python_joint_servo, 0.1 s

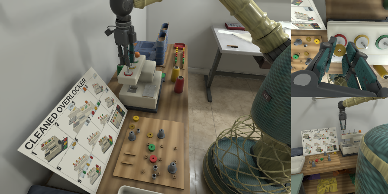R joints 130 16 47 72 -43 -80 61, 869 -69 266, -1 0 -100, -40 -92 0, 23. Torso joints 470. Base. Camera 750 582 617, 4 -75 -66, -100 -5 0
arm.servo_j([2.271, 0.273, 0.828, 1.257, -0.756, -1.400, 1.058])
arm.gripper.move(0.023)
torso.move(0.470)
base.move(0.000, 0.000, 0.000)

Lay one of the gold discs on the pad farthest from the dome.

arm.servo_j([2.270, 0.273, 0.823, 1.265, -0.760, -1.387, 1.063])
arm.gripper.move(0.022)
